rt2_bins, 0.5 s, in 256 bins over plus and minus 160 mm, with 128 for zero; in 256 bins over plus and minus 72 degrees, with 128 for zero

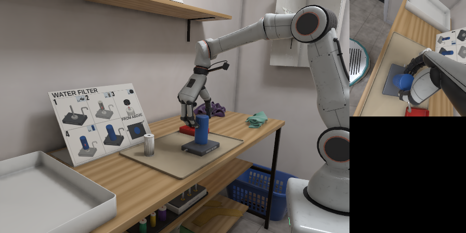R 542 -212 960, -21 -32 -92, 54 75 -38, 56, tips 23 26 177, 34 103 178, 9 104 178, -14 61 80, -31 59 72. Base. Camera 282 806 1240, 34 -91 -25, -93 -35 2

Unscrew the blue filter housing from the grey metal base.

0 126 129 128 129 128 212 178 128 128 128 128 128 128 128 128 128 128 128 128 128 128 128 128 128 128
